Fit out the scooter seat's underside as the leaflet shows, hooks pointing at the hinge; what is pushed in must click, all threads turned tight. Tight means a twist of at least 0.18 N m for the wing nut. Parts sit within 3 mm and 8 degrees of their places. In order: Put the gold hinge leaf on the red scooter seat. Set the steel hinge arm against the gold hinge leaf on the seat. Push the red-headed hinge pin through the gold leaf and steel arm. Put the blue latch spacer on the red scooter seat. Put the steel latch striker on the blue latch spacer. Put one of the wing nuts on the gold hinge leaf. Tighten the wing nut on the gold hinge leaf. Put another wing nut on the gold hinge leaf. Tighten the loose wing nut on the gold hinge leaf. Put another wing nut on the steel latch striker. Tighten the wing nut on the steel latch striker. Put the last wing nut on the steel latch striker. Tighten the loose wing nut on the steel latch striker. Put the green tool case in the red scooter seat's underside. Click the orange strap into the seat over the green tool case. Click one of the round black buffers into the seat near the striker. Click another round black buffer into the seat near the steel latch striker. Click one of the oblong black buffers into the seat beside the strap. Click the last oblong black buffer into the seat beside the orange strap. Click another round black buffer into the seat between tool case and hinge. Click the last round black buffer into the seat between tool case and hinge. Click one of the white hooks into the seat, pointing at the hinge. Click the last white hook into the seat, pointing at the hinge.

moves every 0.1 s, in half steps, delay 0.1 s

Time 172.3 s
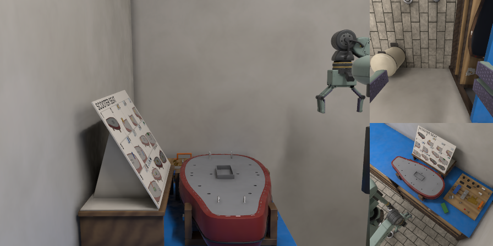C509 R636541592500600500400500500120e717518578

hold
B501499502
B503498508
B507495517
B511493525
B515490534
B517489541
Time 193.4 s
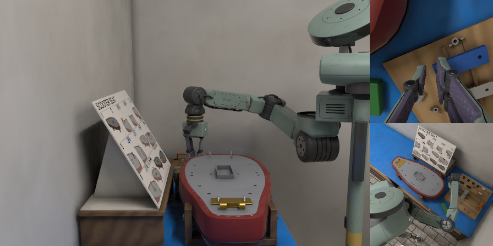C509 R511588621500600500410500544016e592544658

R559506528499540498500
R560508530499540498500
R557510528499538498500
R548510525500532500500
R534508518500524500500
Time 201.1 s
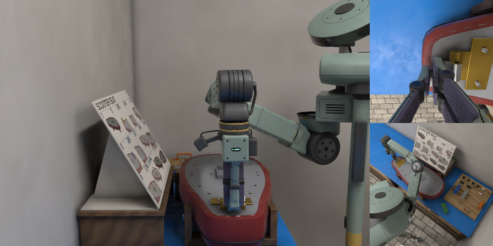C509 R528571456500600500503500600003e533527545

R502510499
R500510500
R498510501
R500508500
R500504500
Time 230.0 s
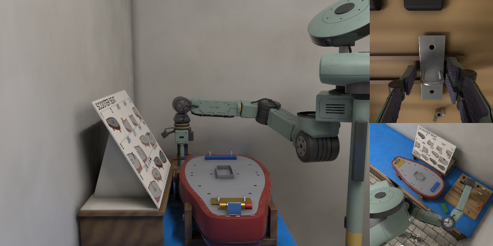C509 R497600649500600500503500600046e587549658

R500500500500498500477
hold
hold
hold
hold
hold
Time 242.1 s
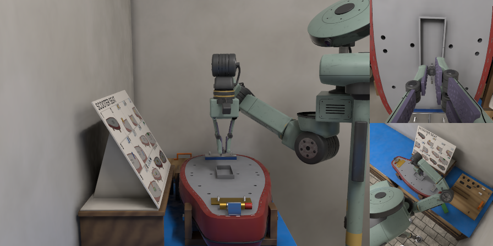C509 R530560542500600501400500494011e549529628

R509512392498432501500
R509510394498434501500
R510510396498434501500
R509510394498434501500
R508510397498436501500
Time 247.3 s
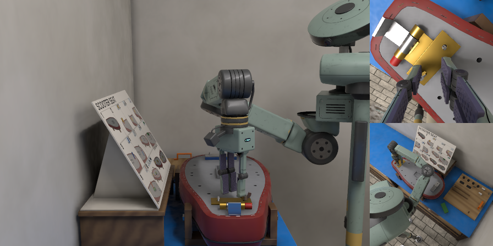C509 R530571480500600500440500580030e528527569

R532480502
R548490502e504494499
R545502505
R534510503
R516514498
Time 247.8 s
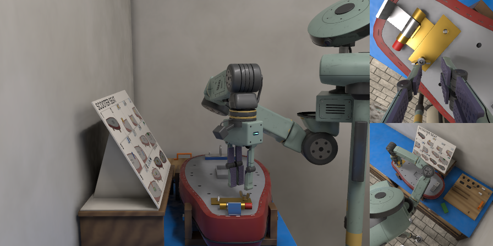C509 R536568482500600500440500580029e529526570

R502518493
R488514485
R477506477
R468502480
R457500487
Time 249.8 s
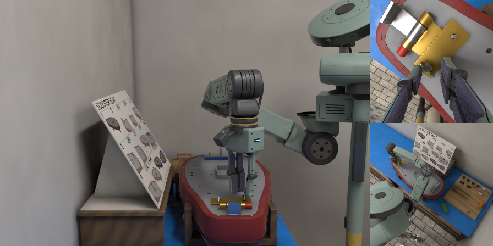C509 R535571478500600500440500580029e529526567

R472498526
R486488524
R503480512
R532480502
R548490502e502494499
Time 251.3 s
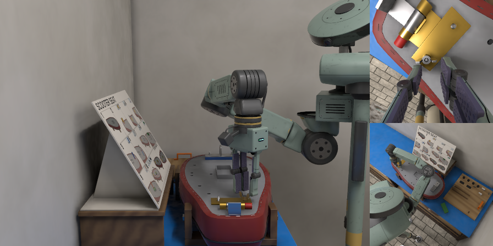C509 R538571481500600500440500580029e528526569

R465500478
R460500488
R461500508
R470498527
R486490524
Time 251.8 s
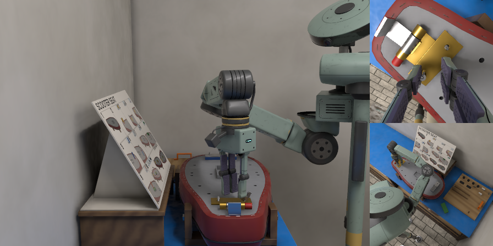C509 R530571479501600500439500580030e528528567

R504482514
R532480502
R546488502
R544502503
R534510503
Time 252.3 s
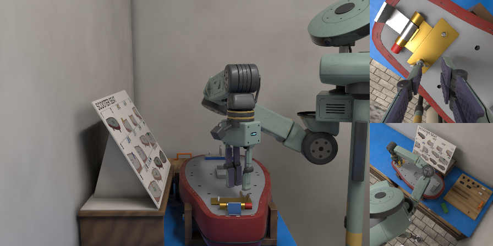C509 R535568482500600500440500580029e529525570

R518516499
R502518493
R487514483
R477506477
R468500480
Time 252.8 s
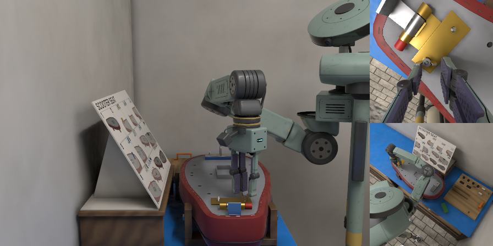C509 R537571480500600500440500580029e529526569

R458500488
R459500509
R472498528
R488488526
R505480511
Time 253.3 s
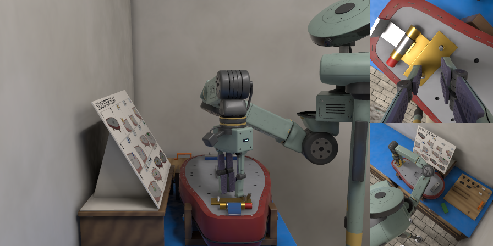C509 R529571481500600500440500580029e528527569

R529480501
R546490502
R547502504
R534510503
R516516500e495510497
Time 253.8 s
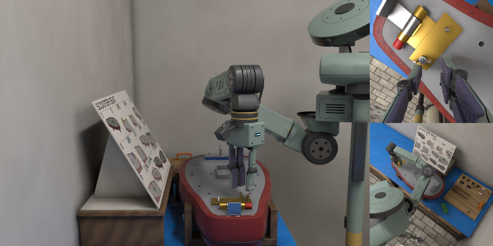C509 R537568482500600500440500580029e529524570

R502518493
R488512485
R477504477
R466500480
R457500487
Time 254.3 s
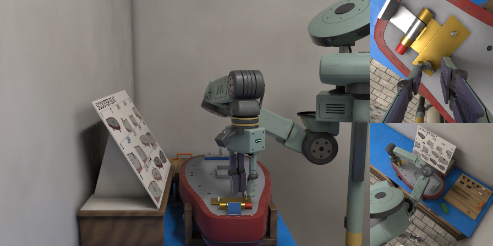C509 R536571479500600500440500580029e528526568

R461502508
R472500528
R488488526
R504480514
R531480500
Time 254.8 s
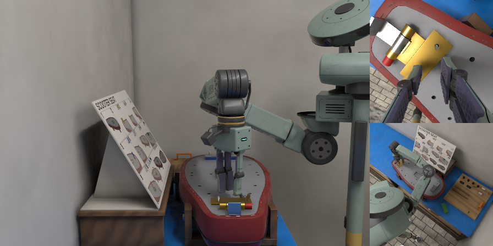C509 R529570481500600500440500580029e528527570

R546490500
R545502505
R534510503
R518514499
R504518493
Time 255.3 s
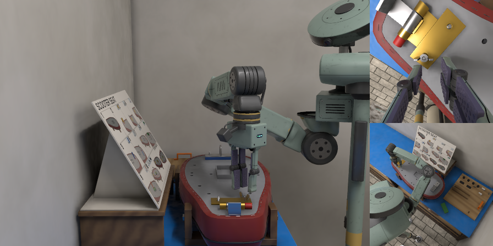C509 R538569482500600500440500580029e529525570

R488514485
R475506478
R465500478
R457500487
R461502510
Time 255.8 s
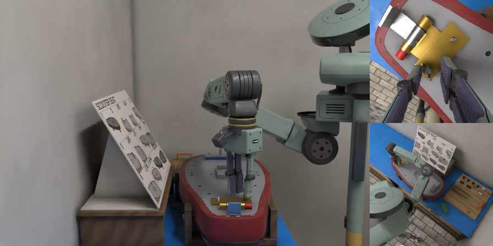C509 R534571478500600500440500580029e529526567

R472498528
R486488526
R505480511
R532480502
R548488502
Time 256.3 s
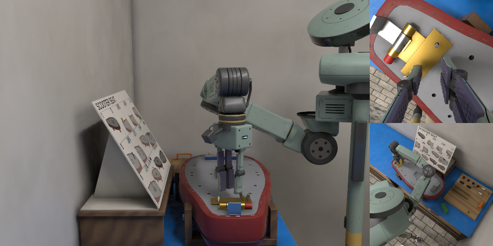C509 R530569481500600500440500580029e528526570

R545502505
R534510503
R516516498
R505518495
R499514496
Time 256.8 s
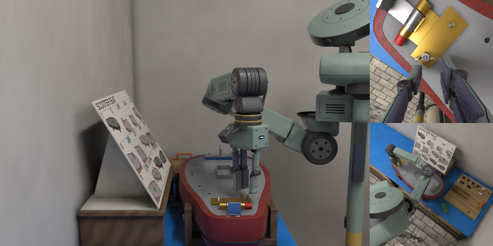C509 R539570482500600500440500580029e529524570

hold
hold
R489500489e495510489
R480500478
R478502479
R483502484500500500494
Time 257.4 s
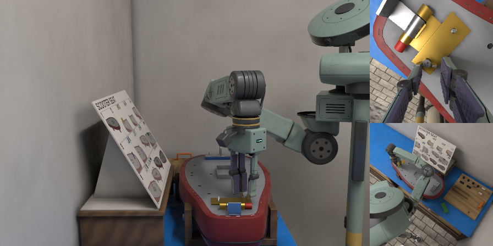C509 R537572479500600500440500580029e528527568

R497504490
R509506494
R510508497
R506508498
hold
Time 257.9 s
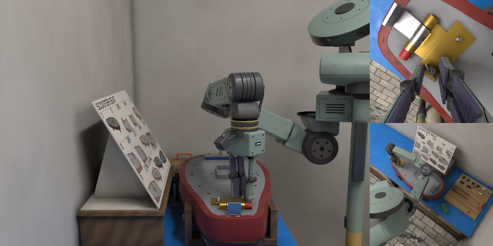C509 R536573477500600501440500580023e528527565

hold
hold
R500500500500500500477
hold
hold
hold
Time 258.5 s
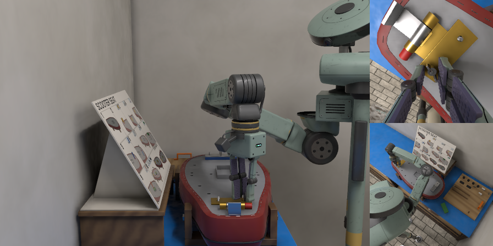C509 R536573477500600501440500580018e528527566

hold
hold
hold
hold
R500498500500522500500e498506501
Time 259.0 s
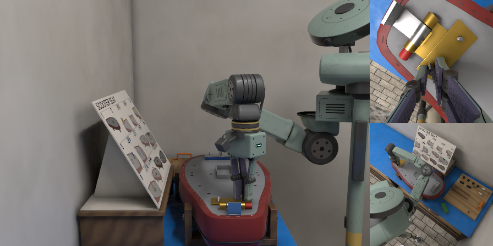C509 R536573477500600500440500580011e528527566

R500498500500560500500e496510499
R498498499500590500500
R498498499500600500500e499502496
R498498501500600500500e500500500
R498498501500592500500e498504501
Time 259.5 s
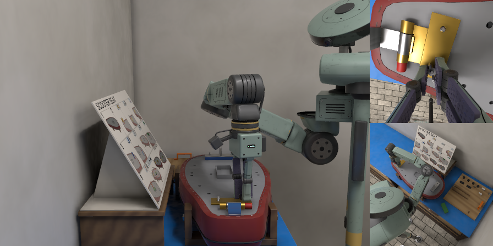C509 R536573477500600500489500599010e528528566

R498498501500582500500e498504499
R498498501500572500500
R498498501500562500500
R500498500500556500500
R500498500500544500500
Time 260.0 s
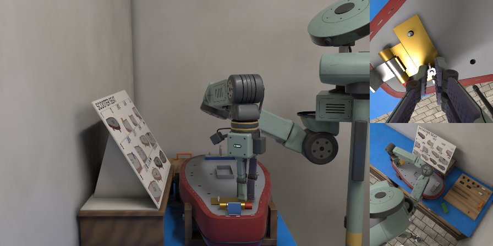C509 R536573477500600500555500584010e528527566

R500500500500488500500
hold
hold
hold
hold
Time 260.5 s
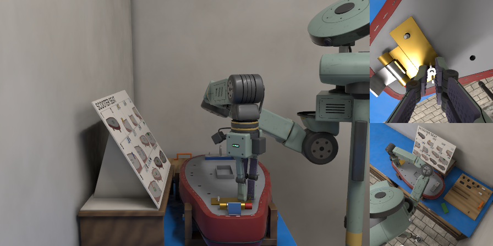C509 R536573477500600499559500581011e528526566

R500500500500498500512
hold
hold
hold
R501492502500498500500
R497470505500496500500
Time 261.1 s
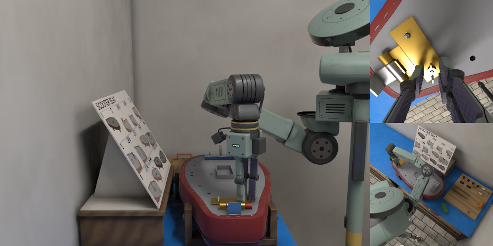C509 R536573477500600499558500581023e528527566

R494454518500486500500
R486462549500464500500
R479482576500446500500e488524565
R473496592502436499500
R474502590502434501500
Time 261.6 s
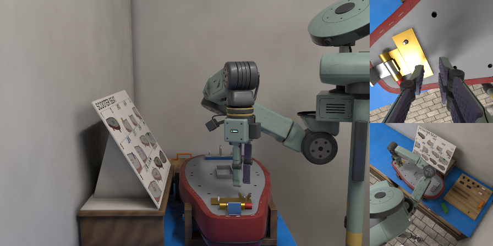C509 R534566486500600499538501593023e528527574

R474504590502434501500
R473502592502432499500e506522583
R473502592502432499500e514514585
R474502590502434499500e525502585
R475502592502432501500e531500587
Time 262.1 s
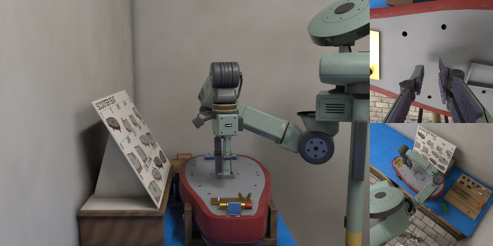C509 R527566509500600500480500598023e528534595

R472502590500434500500e537498583
R474502590500434500500e542494580
R474502590502434499500e545496575
R474502590502432501500e546498571
R474502590502432499500e551496569
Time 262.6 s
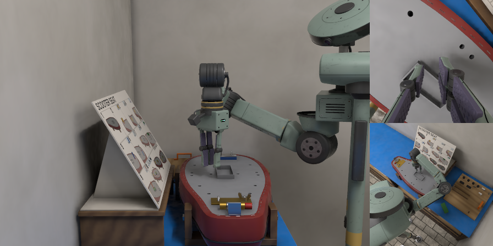C509 R520567532500600500429500570023e538534617

R474502590500434500500e552498563
R472504590500434500500e553502560
R472504590500432500500e554500554
R472506590502432499500e549508551
R476504589502434501500e547506543
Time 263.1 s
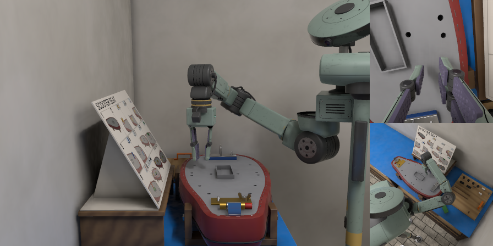C509 R513568556500600499402500519023e552534633

R474506590502432501500e548504541
R474506590500432500500e551498536
R474506590500434500500e549494530
R473506592500434500500e543502528
R474506588502434501500e539498523
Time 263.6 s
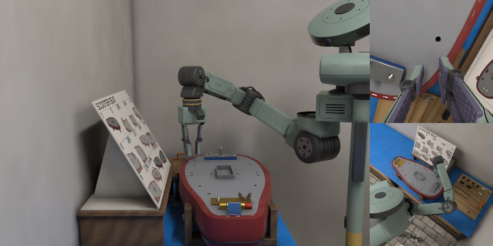C509 R506569579500600499408500461023e564535644

R474508588502432501500e532504520
R476514587502432501500e534500518
R476536583500438500500e528516519
R477562576500444500500e524526521
R479582568500450500500e524526521
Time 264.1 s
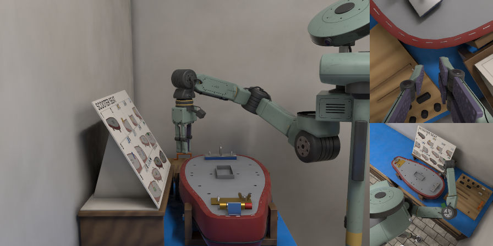C509 R500573601500600499444500417023e573536649

R482584558502456501500e517532518
R488570549502464501500e512534515
R490552534501474502500
R494526518500486500500
hold
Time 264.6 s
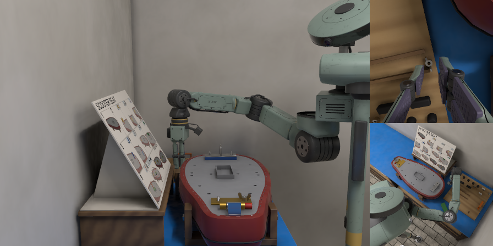C509 R496592615500600500477500403023e577545653

hold
hold
hold
R502514499501502502500
R502528499
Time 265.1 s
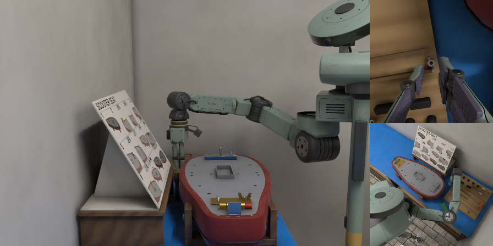C509 R495593616500600500479500402023e576546654

R502536499
R500532500
R500528500
R500520500
R500510500
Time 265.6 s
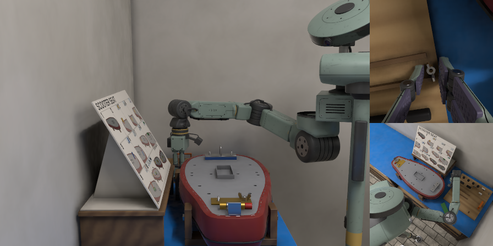C509 R496601616500600500478500402023e577549655

hold
R500500500
R500500500500500500477
hold
hold
hold
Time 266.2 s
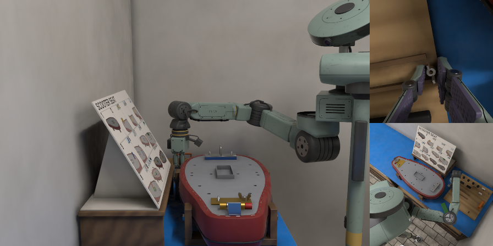C509 R496602616500600500478500402015e577550655

hold
hold
hold
hold
hold
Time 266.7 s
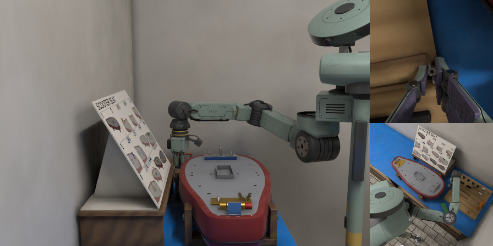C509 R496602616500600500478500402011e577550655

hold
R501472496
R503442489
R506416469
R508406450
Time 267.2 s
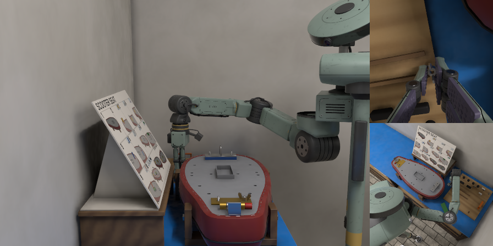C509 R496594614499600500478500402010e577547654

R509402442
R512402435
R516424419
R518452404500498500500
R518476390
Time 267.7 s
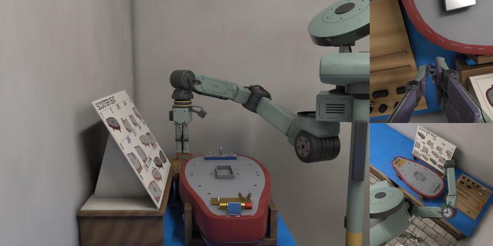C509 R499571597499600500478500402010e572534648

R519488385
R521496383498498499500
R521498385e457472454
R521498385e451476449
R521498383500498500500e436500447
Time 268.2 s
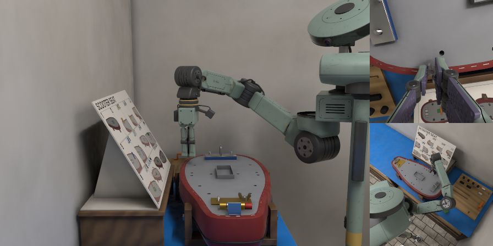C509 R505569567500600500479500402010e561527638

R521498383e430506440
R521500383
R523496382498498501500e439498427
R523498382e435510420
R520498381
